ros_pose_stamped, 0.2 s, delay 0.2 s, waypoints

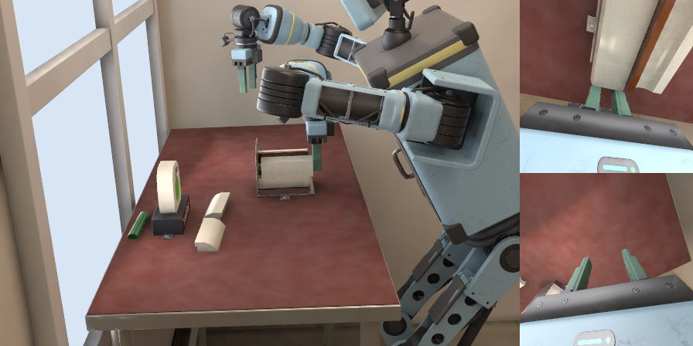R 478 -444 1066, 1 1 -100, -41 -91 -1, 56. L 303 -32 953, 0 1 -100, -1 -100 -1, 19. Base. Camera 419 1662 1556, 2 -94 -34, -100 0 -5
right_pose: {position: {x: 0.4780, y: -0.4438, z: 1.0658}, orientation: {x: -0.978, y: 0.208, z: -0.003, w: 0.006}}
right_gripper: {position: 0.0561}
left_pose: {position: {x: 0.3027, y: -0.0324, z: 0.9526}, orientation: {x: -1.000, y: 0.005, z: 0.001, w: 0.004}}
left_gripper: {position: 0.0187}
base: {forward: 0.0000, left: 0.0000, turn_left: 0.000}

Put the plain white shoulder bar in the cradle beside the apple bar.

right_pose: {position: {x: 0.4782, y: -0.4438, z: 1.0656}, orientation: {x: -0.979, y: 0.205, z: -0.002, w: 0.006}}
left_pose: {position: {x: 0.3089, y: -0.0324, z: 0.9524}, orientation: {x: -1.000, y: 0.005, z: 0.002, w: 0.004}}
base: {forward: 0.0001, left: -0.0003, turn_left: 0.000}
